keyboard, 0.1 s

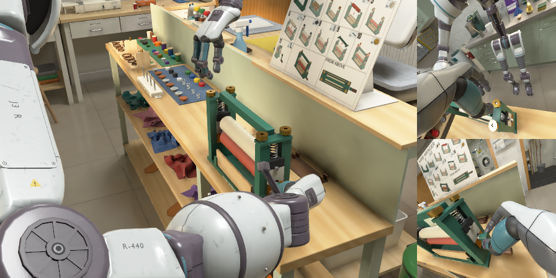R 153 578 822, -31 54 79, 92 -3 38, 3, tips 19 42 152, 24 76 154, 9 55 79. L -7 378 1130, 0 100 0, 57 0 82, 32, tips 22 -32 153, 34 -84 155, 9 -84 155. Base. Camera 672, -2 47 88, 100 4 0

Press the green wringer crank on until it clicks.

R> d1 s3 x3 thumb -1 -5 3 index -1 4 3 B 0 0 0.1
